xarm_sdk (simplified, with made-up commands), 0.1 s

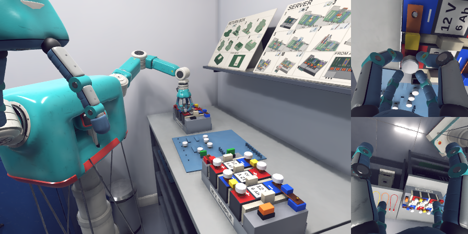R 387 -418 1275, -1 0 -100, 0 100 0, 126, tips 0 -73 123, 72 0 123, 0 72 123, -72 0 123. L 312 545 990, 0 1 -100, 15 99 1, 33, tips 0 23 123, 23 0 123, 0 -23 123, -23 0 123. Base. Camera 587 -578 1341, -27 91 -32, 96 26 -7
right.set_servo_cartesian([387.4, -418.3, 1275.1, 179.9, -0.3, 179.8])
right.set_gripper_position(850)
right.move_thumb(0.0, -72.6, 123.2)
right.move_index(72.4, 0.0, 123.3)
right.move_middle(0.0, 72.4, 123.3)
right.move_ring(-72.4, 0.0, 123.3)
left.set_servo_cartesian([312.1, 545.1, 989.5, 179.6, 0.1, 171.6])
left.set_gripper_position(221)
left.move_thumb(0.0, 23.1, 123.1)
left.move_index(22.9, 0.0, 123.1)
left.move_middle(0.0, -23.2, 123.0)
left.move_ring(-23.5, 0.0, 123.1)
base.move(0.0, 0.0, 0.0)

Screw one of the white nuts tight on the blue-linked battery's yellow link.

right.set_servo_cartesian([387.5, -418.5, 1275.1, 179.9, -0.3, 179.8])
right.move_index(72.3, 0.0, 123.3)
right.move_middle(0.0, 72.3, 123.3)
right.move_ring(-72.3, 0.0, 123.3)
left.set_servo_cartesian([311.7, 545.5, 990.3, 179.6, 0.0, 201.6])
left.set_gripper_position(224)
left.move_thumb(0.0, 22.5, 122.9)
left.move_index(23.3, 0.0, 123.3)
left.move_middle(0.0, -23.5, 123.1)
left.move_ring(-24.1, 0.0, 122.9)
base.move(0.3, 0.0, 0.0)
